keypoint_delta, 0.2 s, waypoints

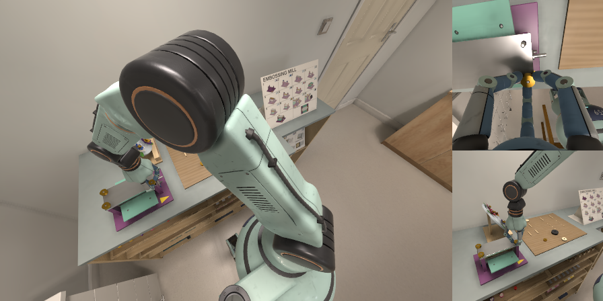R -300 568 239, 0 100 1, 100 0 -7, 20, tips 0 -18 146, 15 9 146, -15 8 146. Base. Camera 691, 0 82 57, 100 0 0

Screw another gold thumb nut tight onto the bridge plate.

R500499500496500501505500500t500498500i502501500m498501500 B500500500
